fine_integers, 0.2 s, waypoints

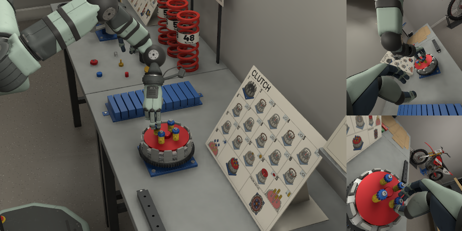R 471 -217 122, 0 0 -100, -40 -92 1, 18, tips 12 23 104, 20 55 105, 5 54 105, -8 36 47. L 457 31 253, -5 -26 -97, -51 84 -20, 29, tips 13 -18 105, 20 -60 105, 5 -60 106, -8 -34 55. Base. Camera 95 -1469 1054, 27 78 -57, 94 -33 -1
47132,-21661,12160,30692,-6453,-16,1850,1248,2318,10439,2026,5455,10502,501,5400,10474,-846,3622,4685,45750,3088,25300,7852,-29008,3603,2918,1259,-1837,10468,2034,-6006,10525,548,-6022,10569,-809,-3364,5528,0,0,0

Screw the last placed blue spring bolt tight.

47176,-21664,12286,30751,-6152,-47,2010,1343,2218,10435,2028,5658,10505,501,5599,10476,-842,3538,4738,45769,3087,25285,7850,-29002,3613,2900,1273,-1825,10467,2033,-6012,10523,546,-6029,10565,-811,-3375,5462,0,-6,-3
